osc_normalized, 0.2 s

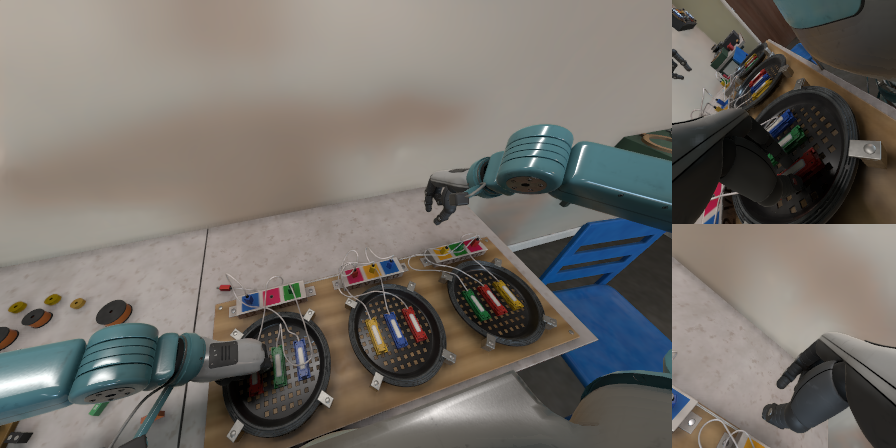R 443 -330 168, 0 1 -100, 100 -8 0, 13, tips 15 27 125, 15 66 125, 6 43 74. L 279 106 21, 1 -1 -100, -5 100 -1, 4, tips 15 -33 124, 16 -58 124, 7 -45 63. Base. Head -16 48. Camera 160 -21 524, 65 -18 -74, -27 -96 0

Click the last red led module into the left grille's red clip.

[0.000, 0.000, 0.000, 0.000, 0.000, 0.000, 0.73, 0.000, 0.000, 0.000, 0.000, 0.000, 0.000, 0.000, 0.000, 0.000, 0.001, 0.002, 0.038, 0.000, 0.000, 0.000, 0.99, -0.014, 0.098, 0.058, -0.019, -0.088, 0.060, 0.000, 0.000, 0.000, 0.000, 0.000, 0.000, 0.000, 0.000]
